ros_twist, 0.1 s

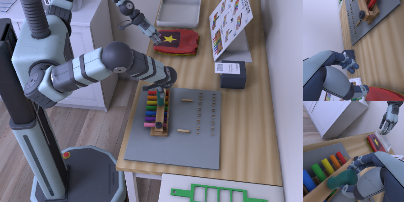R 471 -31 904, -1 0 -100, -4 100 0, 27, tips 11 19 104, 21 58 105, 5 58 105, -8 34 50. L 480 310 932, 45 27 -85, -50 86 0, 36, tips 13 -15 104, 20 -64 105, 5 -64 105, -8 -34 56. Base. Camera 379 -1062 1908, 4 70 -71, 100 -9 -4

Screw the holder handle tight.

right_twist: {linear: {x: 0.003, y: 0.002, z: 0.003}, angular: {x: -0.01, y: -0.03, z: -1.90}}
right_gripper: {position: 0.012}
right_thumb: {thumb_x: 0.000, thumb_y: 0.000, thumb_z: 0.000}
right_index: {index_x: 0.000, index_y: 0.000, index_z: 0.000}
right_middle: {middle_x: 0.000, middle_y: 0.000, middle_z: 0.000}
right_ring: {ring_x: 0.000, ring_y: 0.000, ring_z: 0.000}
left_twist: {linear: {x: 0.000, y: 0.000, z: 0.000}, angular: {x: 0.00, y: 0.00, z: 0.00}}
left_gripper: {position: 0.036}
left_thumb: {thumb_x: 0.000, thumb_y: 0.000, thumb_z: 0.000}
left_index: {index_x: 0.000, index_y: 0.000, index_z: 0.000}
left_middle: {middle_x: 0.000, middle_y: 0.000, middle_z: 0.000}
left_ring: {ring_x: 0.000, ring_y: 0.000, ring_z: 0.000}
cmd_vel: {linear: {x: 0.000, y: 0.000}, angular: {z: 0.00}}
